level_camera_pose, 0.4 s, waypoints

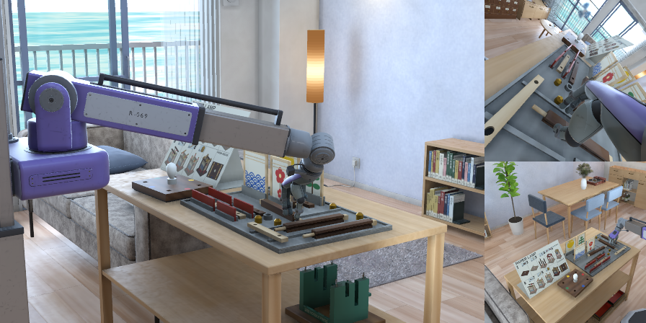R 137 558 1935, 0 100 1, -49 0 87, 30, tips 15 25 122, 23 70 123, 6 70 123, -9 32 79, -18 32 71. Base. Camera 1399, 0 21 98, 100 1 0
R534639734500600501451500587030t500500500i500500500m500500500r500500500l500500500 B500500500

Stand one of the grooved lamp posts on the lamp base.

R534648734500600500450500587030i500501500r500500499
